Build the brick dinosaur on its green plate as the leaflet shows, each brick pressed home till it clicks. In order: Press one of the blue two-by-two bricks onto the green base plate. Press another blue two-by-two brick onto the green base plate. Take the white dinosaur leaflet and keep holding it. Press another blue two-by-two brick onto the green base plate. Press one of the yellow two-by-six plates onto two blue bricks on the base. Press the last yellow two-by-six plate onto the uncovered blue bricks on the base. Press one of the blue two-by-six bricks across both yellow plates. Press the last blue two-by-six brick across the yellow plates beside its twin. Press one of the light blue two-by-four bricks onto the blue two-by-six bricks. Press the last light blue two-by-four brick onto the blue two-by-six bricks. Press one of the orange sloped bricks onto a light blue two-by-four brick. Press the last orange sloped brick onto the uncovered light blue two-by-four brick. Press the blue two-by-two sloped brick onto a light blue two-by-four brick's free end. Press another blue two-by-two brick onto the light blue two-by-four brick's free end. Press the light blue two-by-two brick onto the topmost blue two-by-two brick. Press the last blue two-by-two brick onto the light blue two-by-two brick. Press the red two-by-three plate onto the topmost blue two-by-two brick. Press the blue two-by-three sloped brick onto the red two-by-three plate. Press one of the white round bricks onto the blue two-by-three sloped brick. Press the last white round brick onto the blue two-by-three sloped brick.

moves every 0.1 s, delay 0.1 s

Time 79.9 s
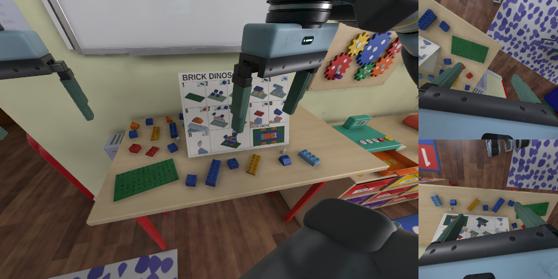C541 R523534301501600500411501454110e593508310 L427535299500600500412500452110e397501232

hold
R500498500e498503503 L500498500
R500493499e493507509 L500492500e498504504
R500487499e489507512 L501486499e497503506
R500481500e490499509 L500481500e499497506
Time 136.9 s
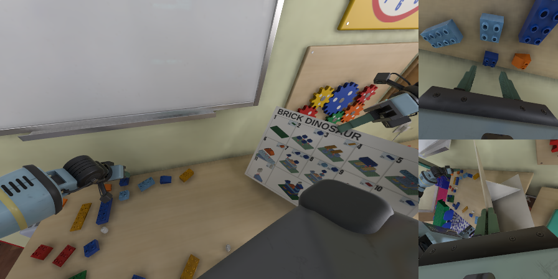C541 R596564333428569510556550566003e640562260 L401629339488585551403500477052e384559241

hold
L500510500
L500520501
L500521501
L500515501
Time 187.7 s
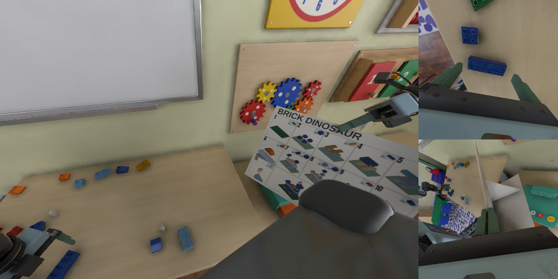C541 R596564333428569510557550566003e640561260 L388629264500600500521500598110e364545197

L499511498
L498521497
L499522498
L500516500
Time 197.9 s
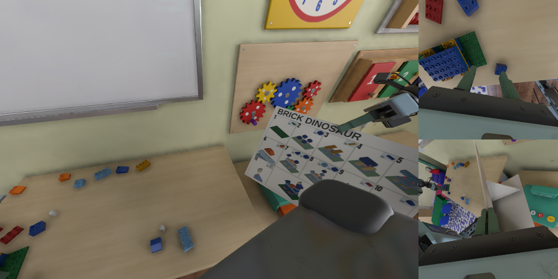C541 R596564333428569510557550566003e640561260 L362622260500600499599500485052e364544187

L530501506500518500500e500498509
L530502506500518500500e500499509
L531502506500519499500
L530502506500519499500
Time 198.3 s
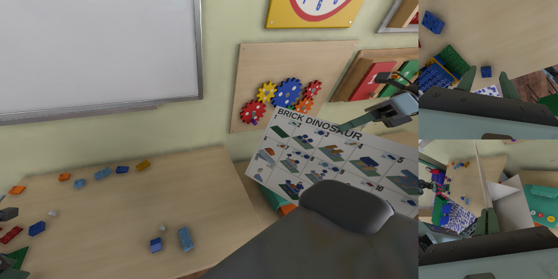C541 R596564333428569510557550566003e640561260 L375622263499600499591500458052e364543191

L530502506500519500500
L530502506500519500500
L531502506500519499500
L530502506500519499500
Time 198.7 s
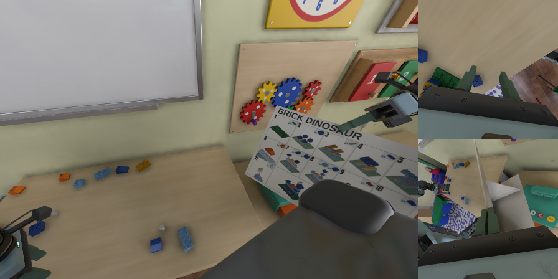C541 R596564333428569510557550566003e640561260 L389623265499600499575500434052e365543198

L530502506501519500500e504497520
L531502506501519500500
L531502506500519499500
L531503506499519499500
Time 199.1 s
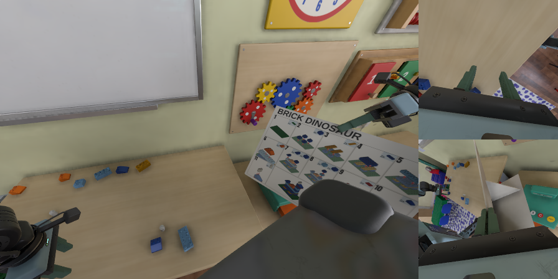C541 R596564333428569510556550566003e640562260 L402625269499600500553501415052e366543206

L530502506500518500500
L530501506501519500500
L530501506500519499500
L530502506500519499500e510498525
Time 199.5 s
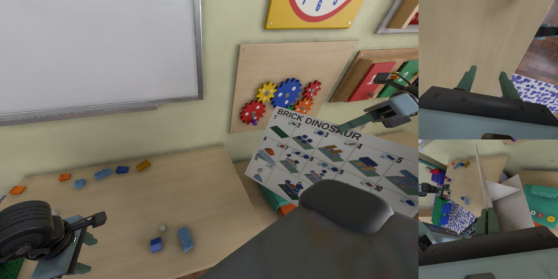C541 R596564333428569510557550566003e640561260 L415625271499600500527500404052e369544216

L530502506500519500500
L530502506500519500500
L531502506500519500500
L530502506500519499500
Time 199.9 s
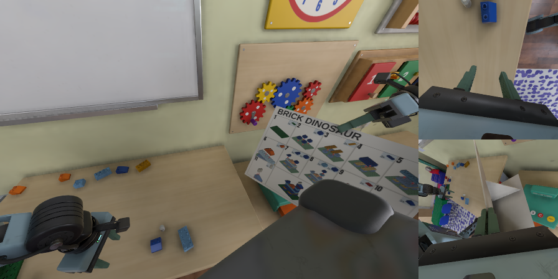C541 R596564333428569510557550566003e640561260 L428626274499600500499500400052e374544227

L530502506500519499500
L530502506500518500500
L530502506501518500500e519500525
L530502506501519499500e520499524
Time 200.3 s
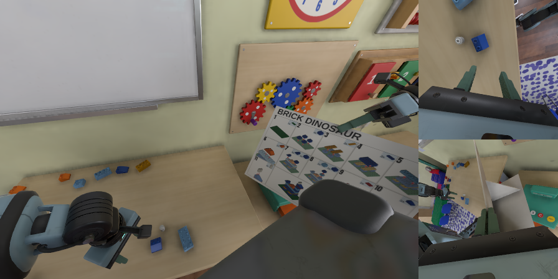C541 R596564333428569510557550566003e640561260 L441627277499600500471500404052e381545238

L530502506500519499500
L531502506500519500500
L531502506500519500500
L530502506500519500500
